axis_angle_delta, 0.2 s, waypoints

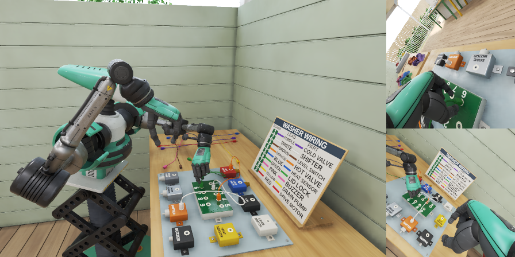R 430 -343 366, -4 8 -100, 87 50 1, 16, tips 15 25 124, 15 68 126, 7 43 74, -10 40 66, -21 39 60. L 496 -56 77, 17 -8 -98, 24 97 -4, 10, tips 15 -29 124, 16 -65 125, 7 -43 71, -10 -39 63, -22 -39 56. Base. Camera 593 -904 594, -14 94 -32, 99 15 0

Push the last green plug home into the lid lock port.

right position: -0.1 6.1 -1.6; rotation: 0.83 0.47 -0.30 6.6; gripper: 1.6; thumb: 0.0 0.0 0.0; index: 0.0 0.0 0.0; middle: 0.0 0.0 0.0; ring: 0.0 0.0 0.0; little: 0.1 0.0 0.0
left position: -0.5 0.3 3.0; rotation: 0.92 -0.33 0.21 1.4; gripper: 1.6; thumb: 0.0 0.4 0.0; index: 0.0 -0.4 0.0; middle: -0.1 0.0 0.3; ring: -0.1 0.0 0.2; little: 0.0 0.0 0.2
base: 0.0 0.0 0.0
